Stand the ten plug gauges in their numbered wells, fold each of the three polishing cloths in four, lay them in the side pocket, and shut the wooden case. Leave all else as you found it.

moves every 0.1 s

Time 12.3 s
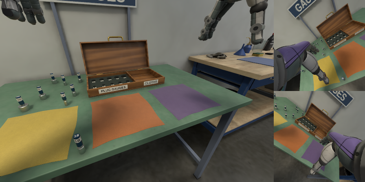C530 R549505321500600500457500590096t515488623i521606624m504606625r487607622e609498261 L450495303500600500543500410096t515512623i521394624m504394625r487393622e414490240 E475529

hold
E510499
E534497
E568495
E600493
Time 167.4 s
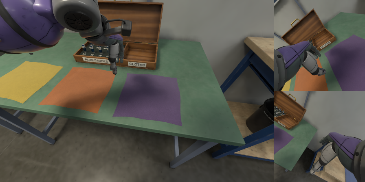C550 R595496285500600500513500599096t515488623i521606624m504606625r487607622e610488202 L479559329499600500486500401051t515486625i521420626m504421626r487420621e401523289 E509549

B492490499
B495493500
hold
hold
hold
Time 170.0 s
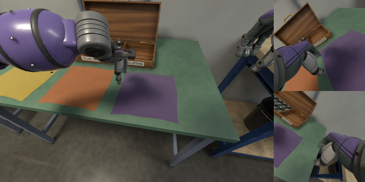C550 R563539308501600500514500599049t515515624i521579626m504579625r488580622e603477223 L481575332499600500486500401051t515486625i521420626m504421626r487420621e404531290 E509549

R477533517e492500537 L501512501
R477534518e497510541 L501513501
R477533518e500518542 L501513501
R476534518e500525544 L501513501e500502500
R477533518e500529543 L500512501
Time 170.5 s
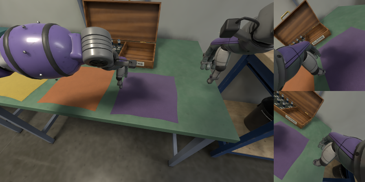C550 R552556316501600500514500599050t515514624i521579626m504579625r488580622e600483244 L481581333500600501487501401051t515486625i521420626m504421626r487420621e404534290 E509549

R477533518e499533542 L500512501
R478533517502500500500e497536539 L500512501
R479536516e494537536 L500513500
R482538513e495538530 L500513500
R486539508e496538524 L500512500
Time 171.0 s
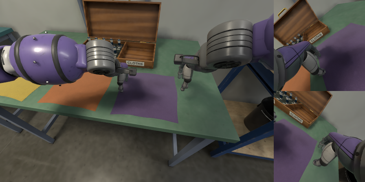C550 R539576325501600501514499599050t515514624i521579626m504579625r488580622e597501265 L481588333500600501486501401051t515486625i521420626m504421626r487420621e404536290 E509549

R490537504e498537518 L500510500
R494532502 L500509500
R496524501 L500507500
R497517500 L500505500
R499510500 L500503500
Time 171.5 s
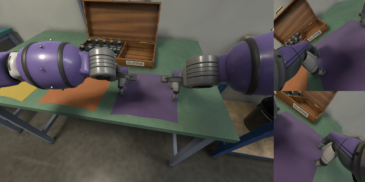C550 R535591326501600501514499599050t515514624i521579626m504579625r488580622e595513271 L481592333500600501486501401051t515486625i521420626m504421626r487420621e404538289 E509549

R500505500
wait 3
R500501500 L500501500
R500502500 L500502500
R500503500 L500503500
R500504500 L500504500t501499500
hold
hold
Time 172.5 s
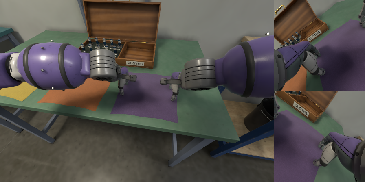C550 R535593327500600501514499599050t515514624i521579626m504579625r488580622e595514272 L481593334500600501486501401051t514486625i521420626m504421625r487420621e404539290 E509549

Lm500499500
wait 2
Lt502499499
hold
Li500501499m500499499
Rt501504500i500498500m500499500r500494500 Lt500497500i500502499m500501499r500504500
Rt501510499i500494499m500497499 L500504500500501500500t500490500i500506500m500503500r500506500
Rt501516498i500491499m500495499r500495500 Lt501483498i500510499m500505500
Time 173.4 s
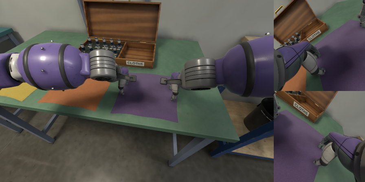C550 R535593327500600501514499599043t515519624i521575625m504577625r488575622e595514272 L482593334501600501486501401044t515482624i521424625m504423625r487425622e404539290 E509549

Rt501515498i500492499m500495499r500497500 Lt501480497i500510499m500506500r500504500
Rt500496501i500502501m500499501r500502500 Lt501483497i500510498m500507499r500504500
R500500501500500500500t500489502i500505501m500501501r500502500 L500500501t500494500i500506500r500506500
R500500500t499486502i500506501 L500500500t500498500i500505500m500505500r500506500
Rt500490501 Lt500498500i500504500m500505500r500506500
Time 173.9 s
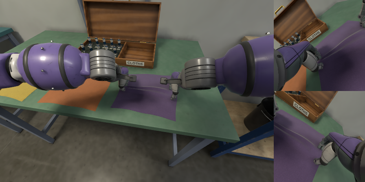C550 R535593327500600501514499599043t515518624i521576626m504576625r488576622e595514272 L482593334500600501486502401015t516464622i521436624m504432624r487433622e404539289 E509549

Rt500493501i500500499 Lt500497499i500504499m500505500r500505500
Rt500495500i500499500 Lt500496499i500504499m500504500r500504500
Rt500497500 Li500503500m500503500r500504500
Rt500499500 Lt500502502i500500501m500501501
Rt500501500 Lt499505502i500498501r500502500
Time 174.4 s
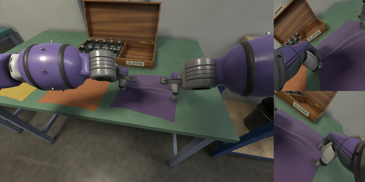C550 R535593327500600501514499599047t515514625i521576626m504576625r488576622e595514272 L482593334500600501486502401009t516462622i521440624m504437624r487439622e404539289 E509549

Li500499501m500500501r500502500
Rt500502500 Lt500503501r500503500
Rt500503500 Lt500508502i500495501m500497501r500494500
Lt500513502i500488501m500490501r500491500
Rt500504500 Lt500516501i500482500m500484500r500485500
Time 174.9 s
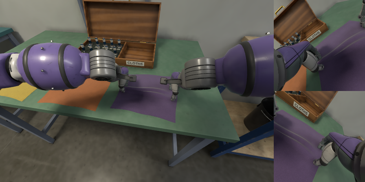C550 R535593327500600501514499599046t515515625i521575626m504576625r488576622e595514272 L482593334500600502486502401022t515470624i521434625m504434625r487435622e404539290 E509549

Lt500515501i500483500m500485500
Rt500504500 Lt500512500i500494500r500493500
Lt500509500i500502500m500501500
Rt501503499 Lm500504500
hold
